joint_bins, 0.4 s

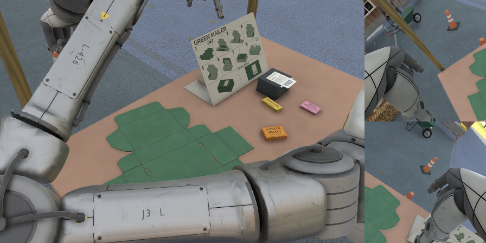R joints 91 58 -60 91 -107 85 -128, 676 -148 525, 0 0 -100, 100 0 0, 74, tips 9 -10 133, 17 112 134, 6 47 81, -11 43 73. L joints 67 77 -30 124 79 -97 58, 589 315 577, 0 0 -100, -100 0 0, 73, tips 9 10 133, 17 -111 135, 6 -47 80, -11 -44 71. Torso joints 841. Base. Camera 24 559 938, 54 -51 -67, -69 -73 0

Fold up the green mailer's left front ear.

128 128 128 128 128 128 128 181 128 128 128 128 128 128 128 128 128 128 128 128 107 128 125 141 123 139 127 152 129 121 129 128 136 129 128 128 128 128 128 128 128 128 128 128
